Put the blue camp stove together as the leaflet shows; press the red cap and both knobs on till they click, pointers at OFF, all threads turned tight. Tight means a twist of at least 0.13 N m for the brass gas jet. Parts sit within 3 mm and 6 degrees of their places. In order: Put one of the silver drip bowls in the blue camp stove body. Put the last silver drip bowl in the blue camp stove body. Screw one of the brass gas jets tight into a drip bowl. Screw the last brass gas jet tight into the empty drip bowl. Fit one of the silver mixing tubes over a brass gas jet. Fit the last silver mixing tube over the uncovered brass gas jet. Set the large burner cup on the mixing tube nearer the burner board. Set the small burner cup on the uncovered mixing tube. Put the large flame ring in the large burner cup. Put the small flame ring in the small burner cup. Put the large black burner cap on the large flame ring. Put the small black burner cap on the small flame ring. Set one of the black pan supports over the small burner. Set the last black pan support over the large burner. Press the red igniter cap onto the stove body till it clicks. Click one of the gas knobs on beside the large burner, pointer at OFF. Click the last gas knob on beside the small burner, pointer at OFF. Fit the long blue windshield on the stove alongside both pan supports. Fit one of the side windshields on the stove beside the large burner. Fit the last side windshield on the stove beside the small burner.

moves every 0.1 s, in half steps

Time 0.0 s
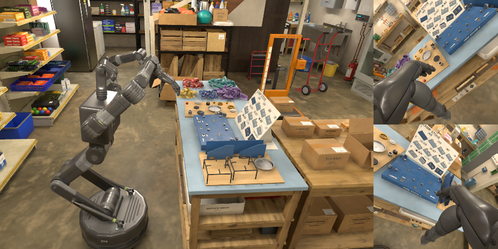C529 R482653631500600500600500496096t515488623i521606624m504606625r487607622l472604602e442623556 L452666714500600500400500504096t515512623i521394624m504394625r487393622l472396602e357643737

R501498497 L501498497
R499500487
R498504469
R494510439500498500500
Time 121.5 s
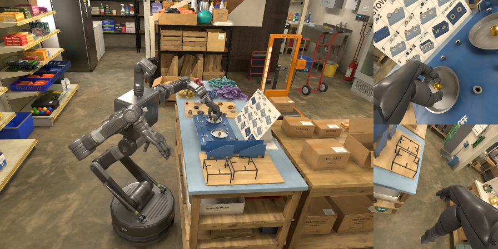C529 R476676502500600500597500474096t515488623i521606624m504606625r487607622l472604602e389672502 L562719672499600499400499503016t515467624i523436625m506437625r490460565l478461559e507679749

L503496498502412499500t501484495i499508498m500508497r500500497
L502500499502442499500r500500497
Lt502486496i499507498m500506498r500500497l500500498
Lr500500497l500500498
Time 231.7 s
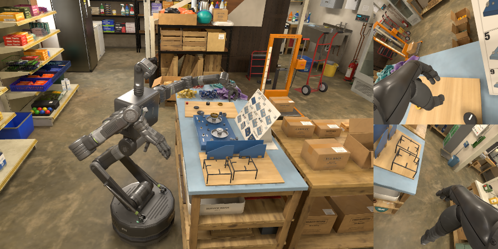C529 R477676503500600500597500474096t515488623i521606624m504606625r487607622l472604602e390673502 L603705730500600500419500442033t515478624i523429626m506430625r490460566l479461560e512677745

hold
L493504516t500501500i500498500m500498500
L484510535t500507500i500493500m500492500
L468520571t500512500i500488500m500488500
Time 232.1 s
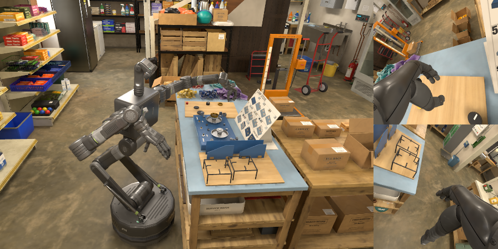C529 R477676502500600500597500474096t515488623i521606624m504606625r487607622l472604602e390673502 L601706735500600500419500442041t515481624i524425626m506425625r490460566l479461560e510677747

L455526597500498500500
L448532615
L446536616
L449540610
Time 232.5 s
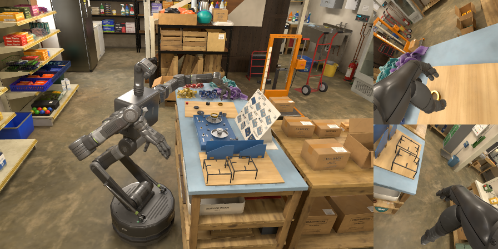C529 R476676503500600500597500474096t515488623i521606624m504606625r487607622l472604602e390673502 L591714757500600500419500441057t515489624i524417626m506417625r490460566l479461560e496677755

L456540594
L470538562
L485532533
L495520510
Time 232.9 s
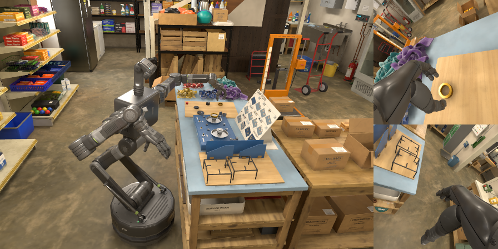C529 R476676503500600500597500474096t515488623i521606624m504606625r487607622l472604602e389673502 L586721769500600500419500441057t515489624i524417626m506417625r490460566l479461560e488676759

hold
hold
hold
L502510496
L502522496
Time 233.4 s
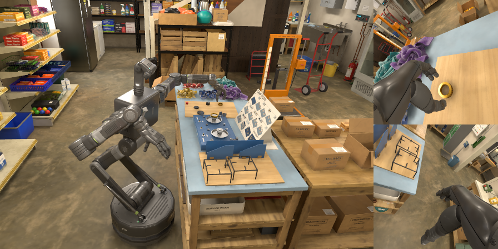C529 R476676503500600500597500474096t515488623i521606624m504606625r487607622l472604602e390673502 L586722769500600500419500441057t515489624i524417626m506417625r490460566l479461560e487676759

L502534496
L501538497t500495500i500502500m500503500
L501532497t500493500i500508500m500508500
L499522498i500511500m500511500
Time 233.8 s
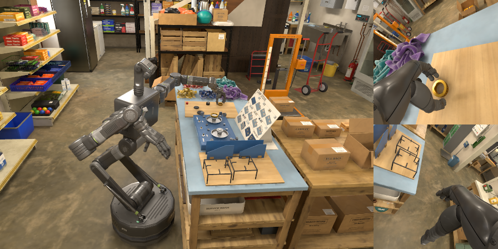C529 R476676503500600500597500474096t515488623i521606624m504606625r487607622l472604602e390673502 L586729768500600500419500441051t515486624i524420626m506420625r490460566l479461560e487676759

L501510497t500495500i500505500m500505500
Lt500496500i500505500m501500500
Lm500498500
Lt500496500
Lt501495499i500503499m500504499
Lt501490498i499506498m500506498r500500497l500500497
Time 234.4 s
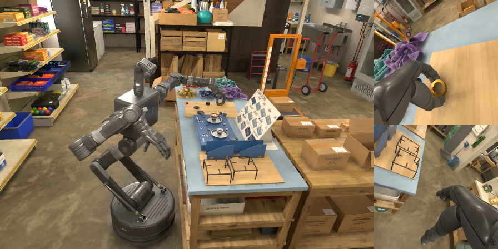C529 R476676503500600500597500474096t515488623i521606624m504606625r487607622l472604602e390673502 L586731768500600500419500441039t515480624i524427626m506426625r490460566l479461559e488676759

Lt501492499m500505499l501500497
L500492500t501491498r500500497
L500482500t501490498i500506499m500504499r500500497l501499497
L498464489502502499500t501489498
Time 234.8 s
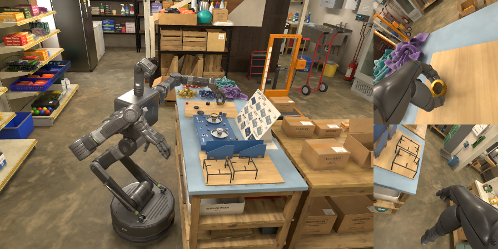C529 R476676503500600500597500474096t515488623i521606624m504606625r487607622l472604602e390673502 L586729768500600500419500441037t515480624i524428625m506427625r490460562l479460555e487676759

L497442472502506499500t501489498i499507499m500505499r500500497
L495434440500510500500i499507499r500499497l500500498e495506503
L490438406500516500500t501488498m500506499l500500498
L486454380500520500500t501486498i499508499r500499497l500500498
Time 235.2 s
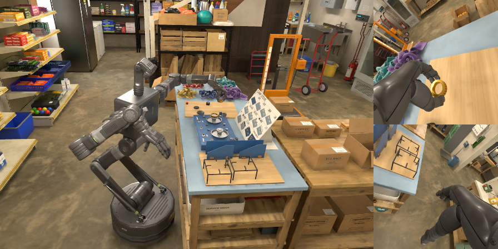C529 R476676503500600500597500474096t515488623i521606624m504606625r487607622l472604602e389673502 L585718755501600500414501448037t515480624i524428625m506427625r490459559l479460553e486676759

L484466368501524502500t501484497i499509498m500507498l500499498
L484472365501526502500t501483496r500499498
L484474365498528501500t501485497
L483476363498530501500t501486497i499508498r500499499l500499499
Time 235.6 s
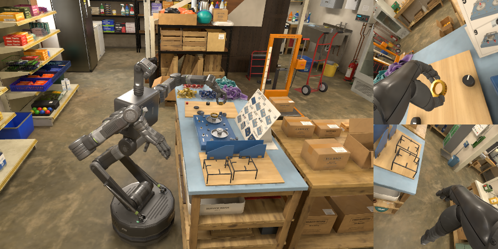C529 R476676503500600500597500474096t515488623i521606624m504606625r487607622l472604602e389673502 L581712729501600500407501464036t515479624i524429625m506427625r490459557l478459551e489676758

L483476366498530501500i499508499r499498499
L484476365498532501500t501487498i499507499m500506499
L484474365498532501500
L483474363500534500500
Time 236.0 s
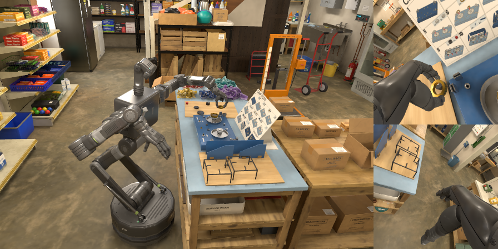C529 R476676503500600500597500474096t515488623i521606624m504606625r487607622l472604602e389673502 L578707702501600500401501485037t515480624i524428626m506427625r490457556l478458551e498677754

L483474366500532500500t501488498
L483474366501532502500t501490498i499506499m500505499
L484474365499532503500t501491499m500504499e574494449
L484474365498532501500t501492499i499505499
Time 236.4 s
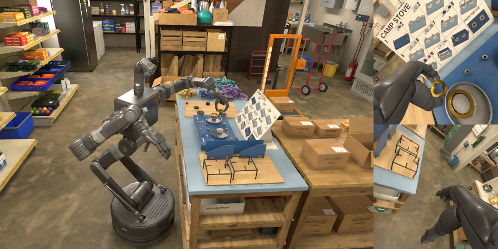C529 R476676502500600500597500474096t515488623i521606624m504606625r487607622l472604602e389673502 L575703676500600501400500507037t515480624i524428626m506427625r490457556l478458551e512677745

L484474368500532500500
L483474366500530500500m500503499
L484476368500528500500i499504499
L483478366498526501500
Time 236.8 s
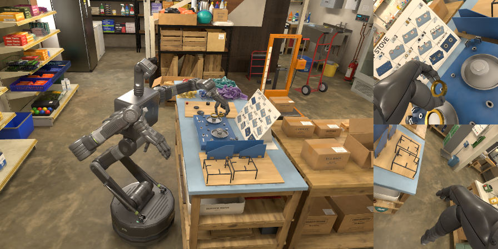C529 R477676502500600500597500474096t515488623i521606624m504606625r487607622l472604602e390673502 L572698649500600501404500527037t515480625i524428625m506427625r490457556l478458551e526675730

L481486367497522499500e557484405
L483506378497520499500t501490498i499505499m500504499
L485532397499516498500t501489498i499506499
L491550431500512500500m500505499
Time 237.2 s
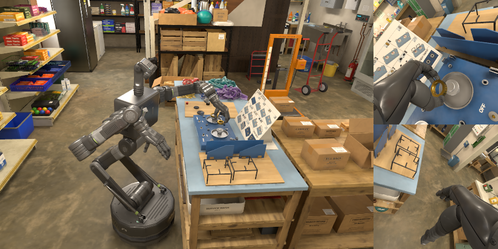C529 R477676502500600500597500474096t515488623i521606624m504606625r487607622l472604602e389673502 L568701626500600501408500539037t515480624i524428625m506427625r490457556l478458551e536674713

L496548465t501488498m500505498
L499532491i499507499
L498514501
hold
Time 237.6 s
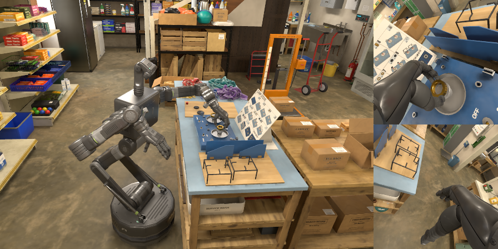C529 R477676502500600500597500474096t515488623i521606624m504606625r487607622l472604602e389673502 L568707623500600500409500540037t515480624i524428626m506427625r490457556l478458551e537677710

hold
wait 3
L499498505
L500498507
hold
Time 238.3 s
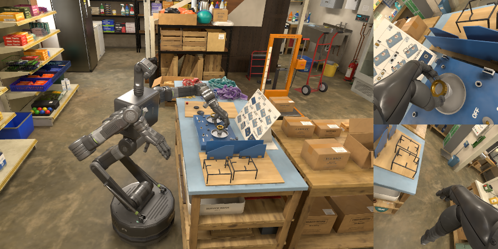C529 R477676502500600500597500474096t515488623i521606624m504606625r487607622l472604602e389673502 L568707624500600500409500540037t515480624i524428626m506427625r490457556l478458551e537677711

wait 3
L498498501
L498500501
L498504501
L500510500
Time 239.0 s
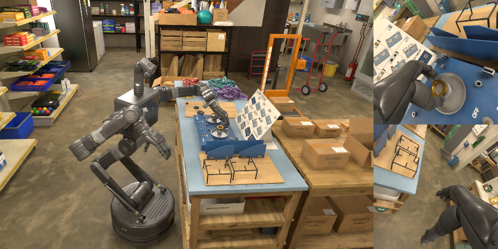C529 R477676502500600500597500474096t515488623i521606624m504606625r487607622l472604602e389673502 L568708623500600500409500540037t515480624i524428626m506427625r490457556l478458551e537677711

L500510500
L499510503
L499510503
L499508503
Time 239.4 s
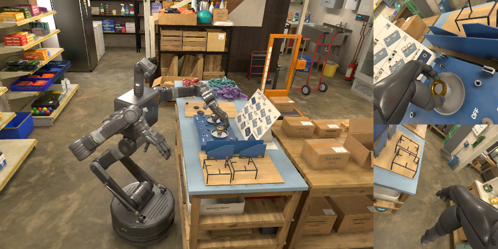C529 R477676502500600500597500474096t515488623i521606624m504606625r487607622l472604602e389673502 L568710623500600500409500540037t515480624i524428626m506427625r490457556l478458551e537678711

L499498503
hold
hold
hold
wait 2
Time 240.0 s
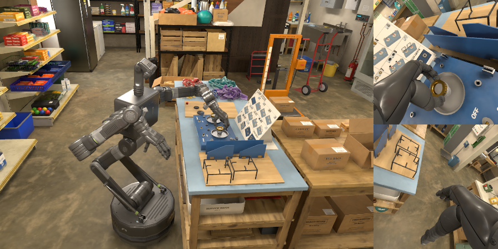C529 R477676502500600500597500474096t515488623i521606624m504606625r487607622l472604602e389673502 L568709623500600500409500540037t515480624i524428626m506427625r490457556l478458551e537678711

Lt500491498i500505499m500504499
Lt500497500i500502500m500501500
Lt500501500i500499500m500499500
Lt500501500m500499500
Lt500501500i500498500m500498500
Lt500502500i500497500m500498500
Lt500505500i500494500m500495500r500501501l500500501
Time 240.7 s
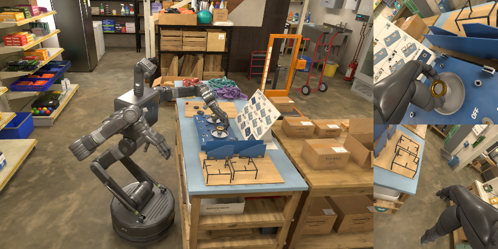C529 R477676502500600500597500474096t515488623i521606624m504606625r487607622l472604602e389673502 L568710623500600500409500540042t515482624i524426626m506425625r490457556l478458551e537678711

Li500494500r500502504l500502504
Lr500501503l500501503
Lt500501500r500501506l501502505
Ll501500503
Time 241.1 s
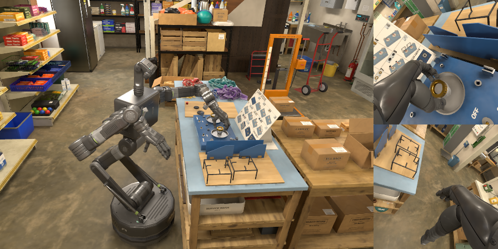C529 R477676502500600500597500474096t515488623i521606624m504606625r487607622l472604602e389673502 L568710623500600500409500540051t515486624i524420626m506421625r490459560l478460554e537678711

Lr500500502l500500503
Lr500500502l500500502
Lr500500502
L499496503
L498484501r500500502l501500501
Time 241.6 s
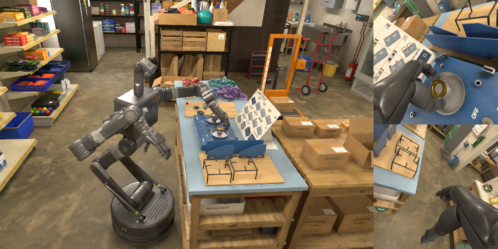C529 R477676502500600500597500474096t515488623i521606624m504606625r487607622l472604602e389673502 L568709623500600500409500540051t515487624i524420626m506421625r490459564l478460558e537678711

L498470501l501500501
L498452501
L499440503r500501501l500501501
L499442503
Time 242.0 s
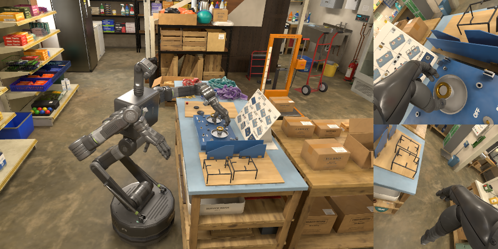C529 R477676502500600500597500474096t515488623i521606624m504606625r487607622l472604602e389673502 L568701623500600500409500540051t515487624i524420626m506421625r490459566l479461559e537675709

L499458503
L499478503
L499490503
hold
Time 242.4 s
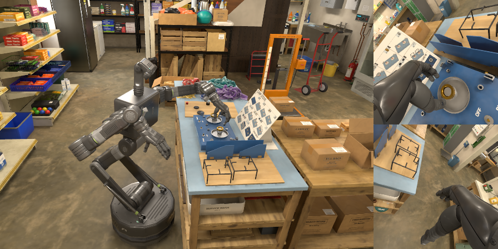C529 R477676502500600500597500474096t515488623i521606624m504606625r487607622l472604602e389673502 L568696623500600500409500540051t515487624i524420626m506421625r490460566l478461560e538673708

hold
hold
B500500502
B500500510
B500500521
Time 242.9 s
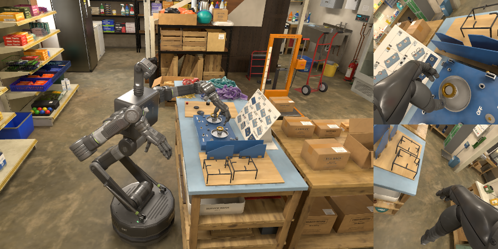C529 R479676503500600500597500476096t515488623i521606624m504606625r487607622l472604602e391673501 L568696626500600500408500539051t515487624i524420626m506421625r490460566l478461560e537673710

B500500533
B500500544
B500501554
B500501561
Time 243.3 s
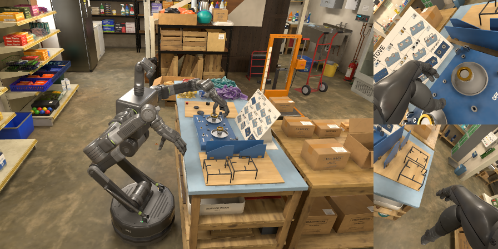C529 R497676511500600500599500490096t515488623i521606624m504606625r487607622l472604602e408673498 L568696646500600500403500525051t515487624i524420626m506421625r490460566l478461560e527673723

B500501568
B500500574
B500500577
B500501578
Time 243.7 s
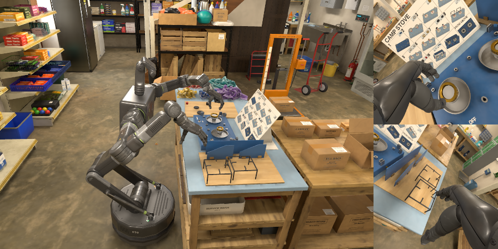C529 R523676530500600500599500512096t515488623i521606624m504606625r487607622l472604602e438673497 L562696676500600500400500503051t515487624i524420626m506421625r490460566l478461560e505673742

B501501578
B501500577
B500500574
B500501567
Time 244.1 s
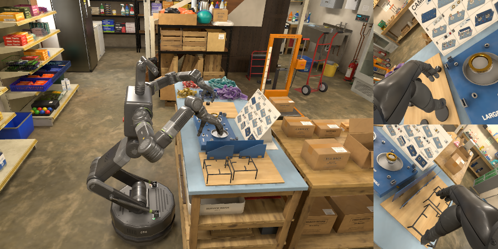C529 R544676554500600500594500534096t515488623i521606624m504606625r487607622l472604602e469673502 L550696706500600500402500481051t515487624i524420626m506421625r490460566l478461560e479673757

B500501559
B500500550
B500500541
B500500530
